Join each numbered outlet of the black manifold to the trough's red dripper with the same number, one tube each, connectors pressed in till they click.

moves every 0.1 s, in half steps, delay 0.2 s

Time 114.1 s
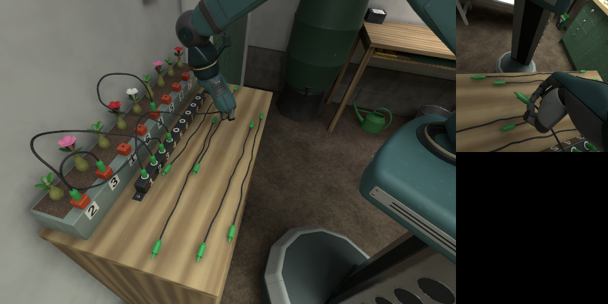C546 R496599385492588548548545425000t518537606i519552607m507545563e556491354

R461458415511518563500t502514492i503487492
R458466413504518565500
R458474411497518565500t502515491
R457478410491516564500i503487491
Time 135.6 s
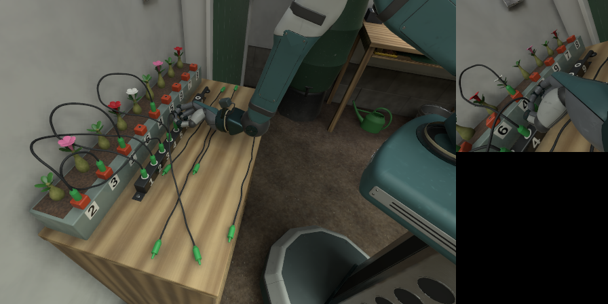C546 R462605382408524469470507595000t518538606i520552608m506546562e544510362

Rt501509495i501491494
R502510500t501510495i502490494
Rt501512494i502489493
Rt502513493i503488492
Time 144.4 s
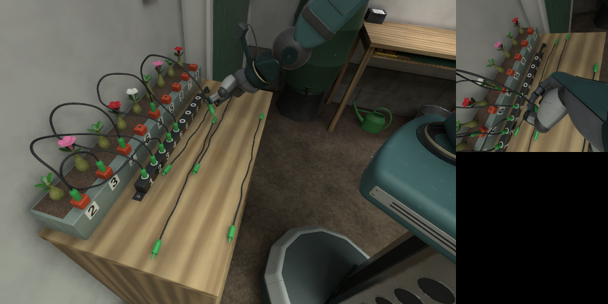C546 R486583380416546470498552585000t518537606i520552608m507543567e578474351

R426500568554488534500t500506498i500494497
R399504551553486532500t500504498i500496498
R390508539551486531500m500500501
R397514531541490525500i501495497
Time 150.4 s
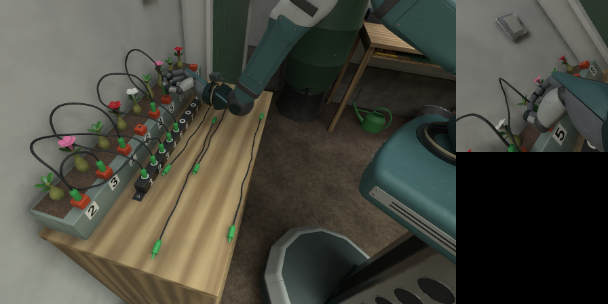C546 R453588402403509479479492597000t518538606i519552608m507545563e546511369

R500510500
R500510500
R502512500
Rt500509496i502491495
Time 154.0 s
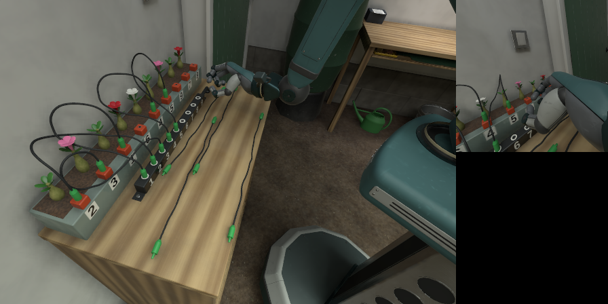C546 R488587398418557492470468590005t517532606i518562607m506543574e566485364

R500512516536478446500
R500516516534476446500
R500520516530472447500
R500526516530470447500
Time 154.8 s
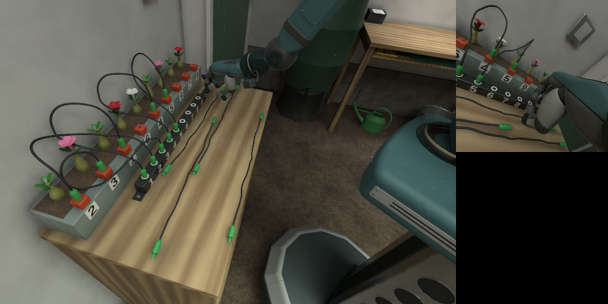C546 R491598405479597512417476550005t517532606i518562607m506543574e571481363

R501548512522458455500
R498558499515466470500
R497562486506480484500
R497542486502490493500
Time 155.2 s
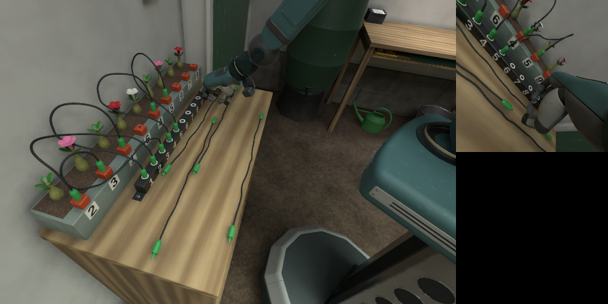C546 R492609408503597524402498522005t517532606i518562607m506543574e565487366

hold
R500500498500500502500
hold
hold
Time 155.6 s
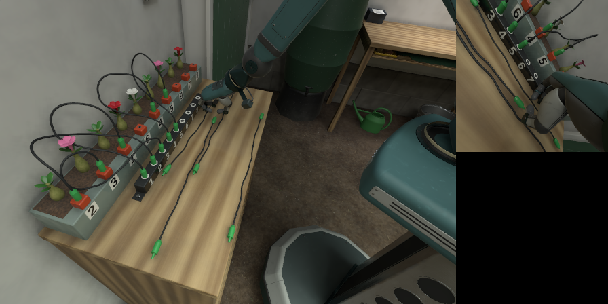C546 R492614406505597526402500518005t517532606i518562607m506543574e562490367

hold
hold
R496508484500498500500
R493518471500494500500
R492526469500494500500
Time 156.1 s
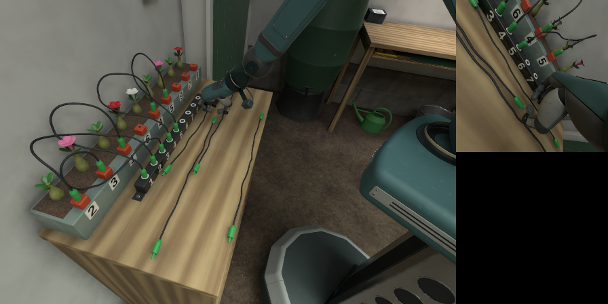C546 R492615405504597526402500517005t517532606i518562607m506543574e562490366

R494526477500496500500
R497526486
R496524493500498500500
R500516498
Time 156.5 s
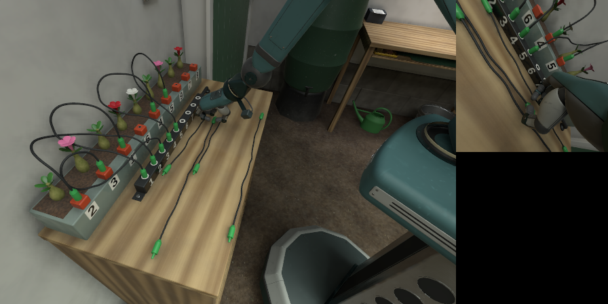C546 R490620400504597526401500514005t517532606i518562607m506543574e558493366

R500506500
hold
Rt500504500i500495500
hold
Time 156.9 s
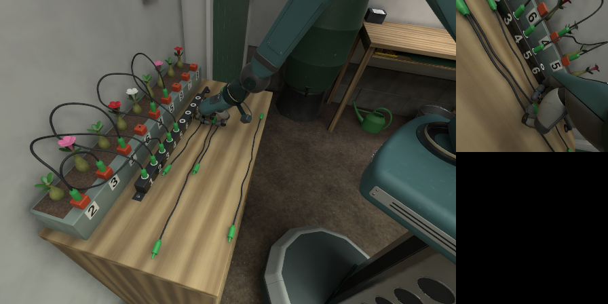C546 R490622400504597526401500513005t517533606i518562607m506543574e557494366

hold
Ri500495500
Ri501495500
Rt501502500
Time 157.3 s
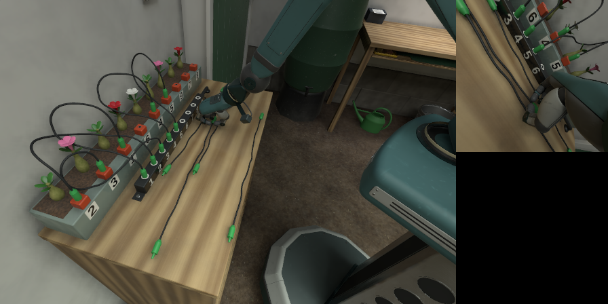C546 R490622400504597526401500514000t517536606i518557608m506543574e557494366

Rt501497500i501495500
Rt501503498i501496498m500500499
Rt501509495i501491494m500500497
Rt501515492i502488491
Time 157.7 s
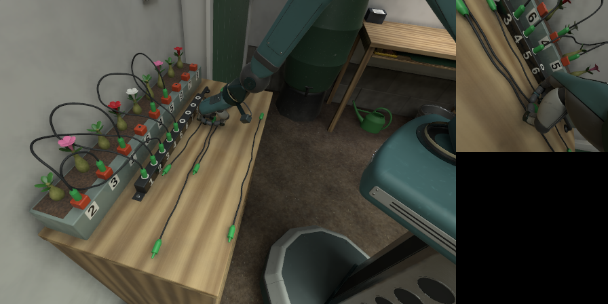C546 R490622400504597526401500514000t518535606i519553608m506543574e557494366

Rt501512494i502490493m500500497
Rt500507497i501494497m500500497
Rt500505498i500495498m500500497
Rm500500497
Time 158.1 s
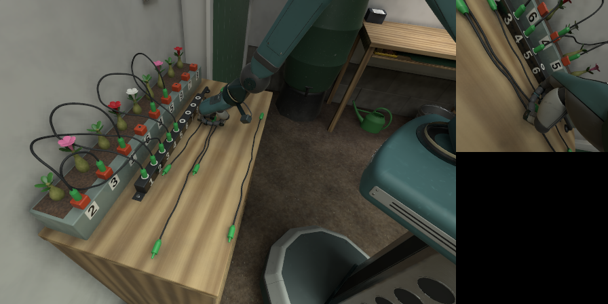C546 R490622400504597526401500514000t518538605i520552607m506543570e557494366

Rm500500497
R500496500i501494497m500500497
R500474500
R500450500499502502500m500500497
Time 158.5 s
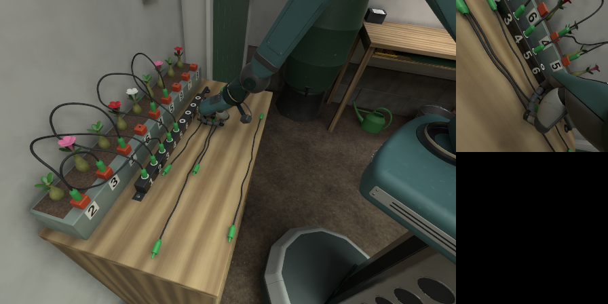C546 R490622400504597526401500513000t518538605i519552607m506544566e557494366

R499438494493516514500
R497438488484528527500
R496448483478538536500t500506498m500501499
R497458480473540542500
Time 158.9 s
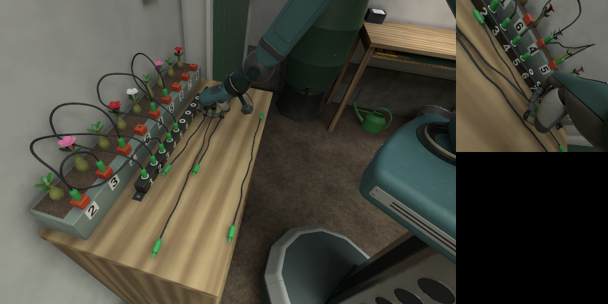C546 R490611398497598520403492524000t518538606i519552607m506544564e563487363

R497466480472540544500t501507497
R497470480470536546500i502493496
R497474480468534547500
R497478480464532548500i501493496
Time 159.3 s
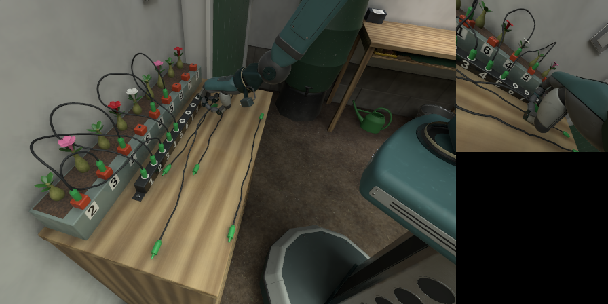C546 R488602394469595505420472553000t518538606i520552608m506545563e567484360

R497484480462528548500
R497490480462526548500
R495494479460522549500t501509496i501492495
R487496482459520549500t501510495i502490494
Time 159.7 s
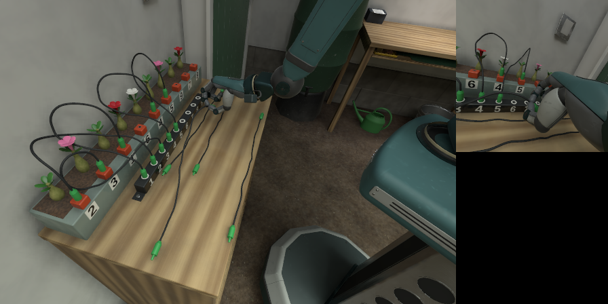C546 R486598389439578491445466576000t518538606i519552608m506545563e564486361

R458498496460516547500t501512494i502489493
R429502513463512544500t501511495i502490494
R416514520469508534500t501509495i502491494
R423524523479504524500t501510495i502490494
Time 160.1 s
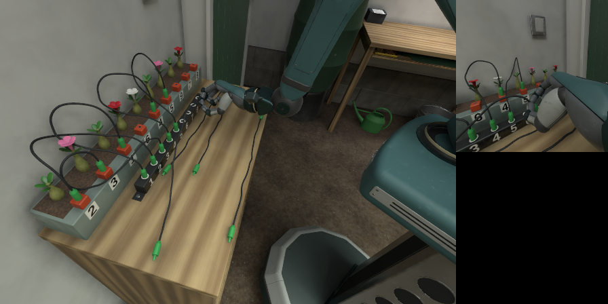C546 R477596387415549481465475590000t518539606i520552608m506545563e555495363

R441530519t501512493i502489492
R460534514497500503500t502513493i503487492
R480522509t502514491i503486490
Rt502513493i503488492
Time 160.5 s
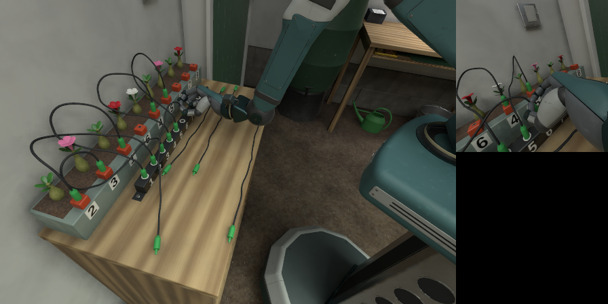C546 R464602391410538478469481593000t518539606i519552608m506545563e547507365

Rt501509496i502492495m500501499
Rt501507497i502493496
hold
hold
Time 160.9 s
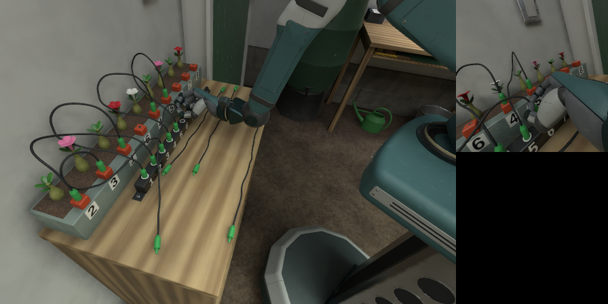C546 R463603391410538478469481593000t518538607i520552608m506545562e547508366

hold
Rt499507496i496494496m500500501
hold
hold
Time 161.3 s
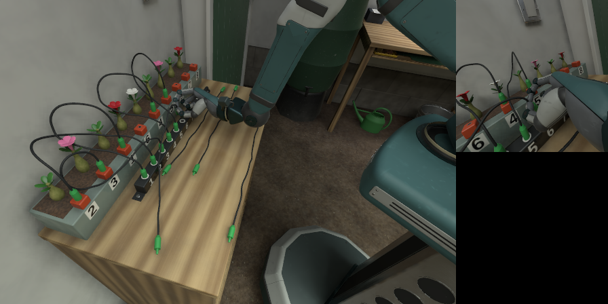C546 R463603391410538478469481593000t519538607i524551608m506546562e547508366

hold
hold
hold
R502500501491502506500
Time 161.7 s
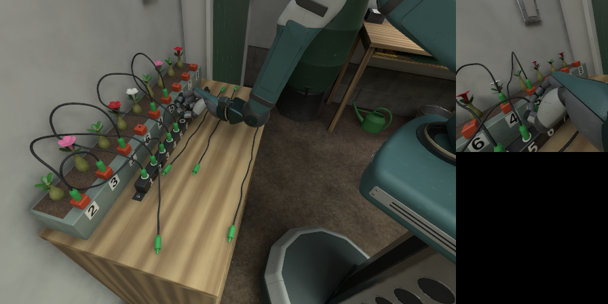C546 R463603391410538478469481593000t518538607i519552608m506545563e547508366

R505500505480506511500
R508502506475506514500
R508504506475506514500
R508504506475506514500
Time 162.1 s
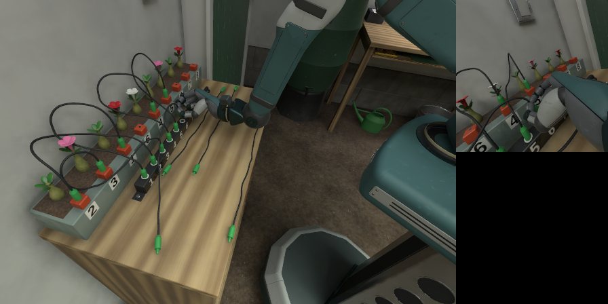C546 R464603392407530477473490596000t518538607i519552608m506545563e546509366

R506504507477506514500
R503506505485504508500
R502506501495502503500
R500506500
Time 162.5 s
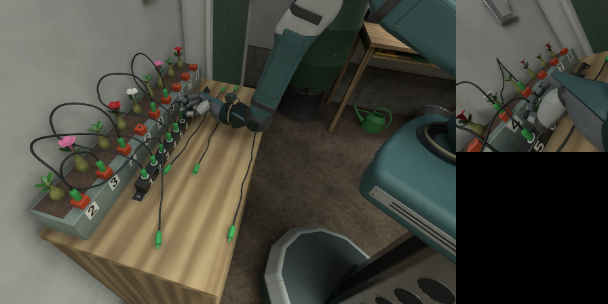C546 R465603393404518477477502597000t518538607i519552608m506545563e545512367

R500508500
R500510500
R500510500
R500510500
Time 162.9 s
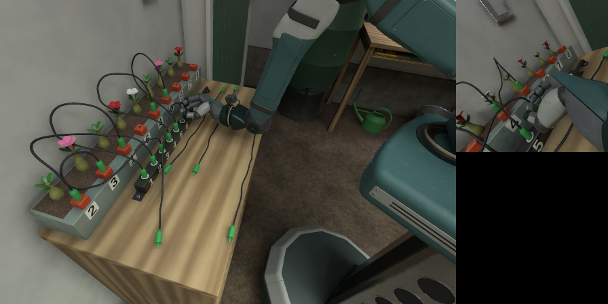C546 R465605393404518477477503597000t518538607i519552608m506545563e545513368

R500512500t501509495i502492494
R500512500t501510495i502490494
Rt501512494i502489493
Rt502513493i503488492
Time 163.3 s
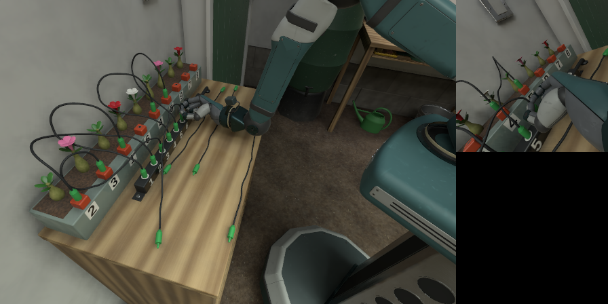C546 R465606393404517477477502597000t518538606i519552608m506545563e544514368

Rt502514492i503487491
R502508500t502515491i503486490
hold
hold
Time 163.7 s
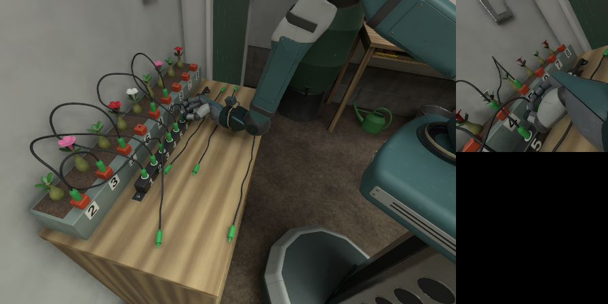C546 R465606393404517477477502597000t518538606i519551608m506546563e544514368

R500514500
R500520500
R502522500
R501526498
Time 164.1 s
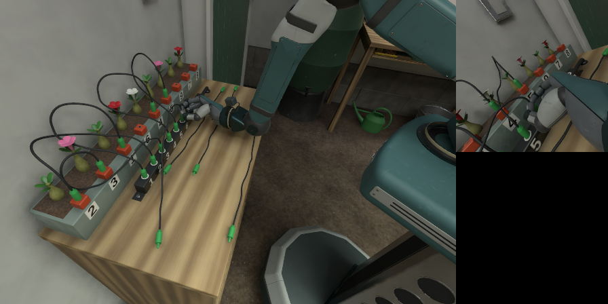C546 R465606393404517477477502597000t518538606i519551608m506546563e544515368

R501526498
hold
hold
hold
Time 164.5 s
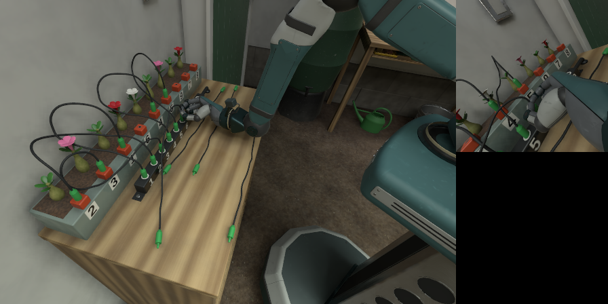C546 R465607393404517477477502597000t518538606i519551608m506546563e543516368

R500506502500500500500t502514492i503487491
R500498502t501510494i502492494m500500502
R499498502t500501498i500503498m500498507
Rt500494500i499510500m500499507
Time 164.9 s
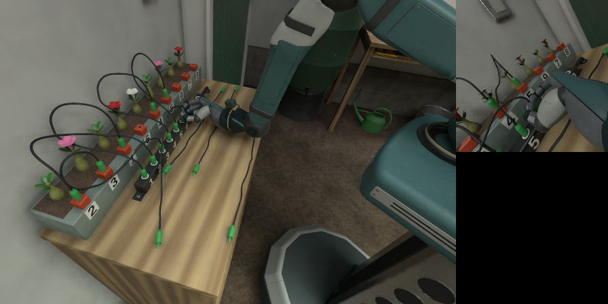C546 R465607393404518477477502597000t518538606i519551608m506545563e544516368

R500498502t500493501i499511501
R502496501t500493502i499509501m500500502
R519488504500502500500t500497501i499504501m500500502
R540478505502504500500i500501500m500499504
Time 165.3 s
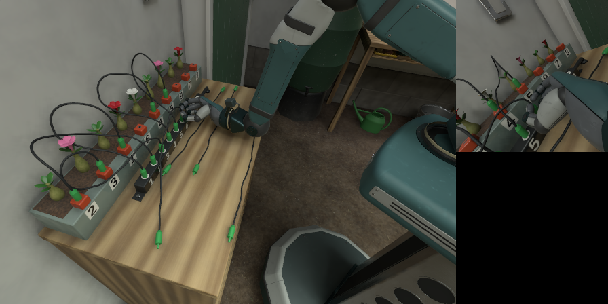C546 R465607394404517477477502597006t518532606i518562608m506544570e544515368

R566470502504504493500i500499500
R582470488511502485500t500501500m500500502
R573478455520492471500m500500501
R551490422525482461500
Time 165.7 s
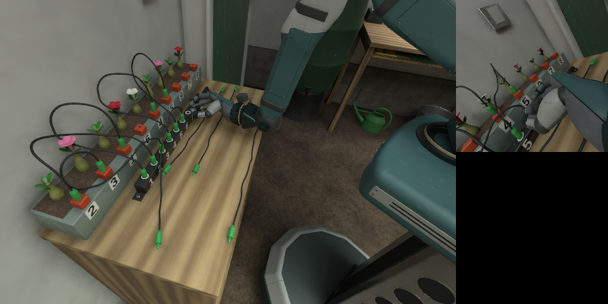C546 R477602394405523480479499598006t518531607i518562608m506543574e549506369

R512498398528470456500
R481500387529462458500
R465500381529458460500
R462500379532454461500
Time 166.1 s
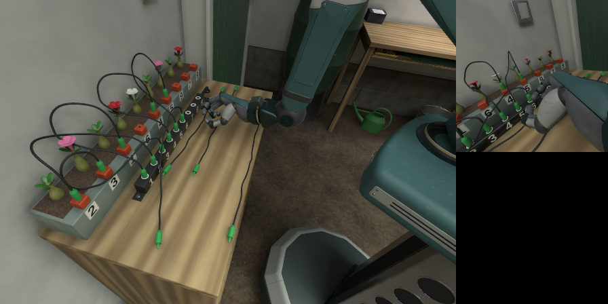C546 R482602375421554471460489591006t518532607i518562608m506543574e555493359

R462502378532452461500
R464506377530450464500
R462508378531450468500
R462510378532448470500
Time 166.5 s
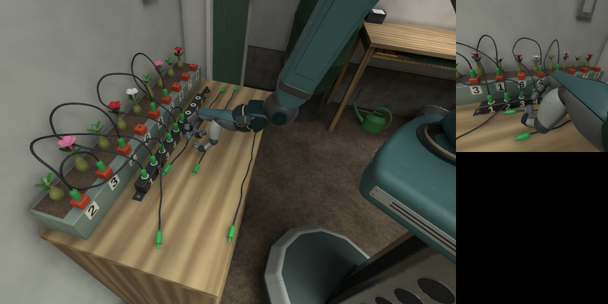C546 R476603351449579465429485569006t518532607i518562608m506543574e558487346

R462510378532446470500
R464512377530446472500
R464514377531446474500
R468520384527448477500
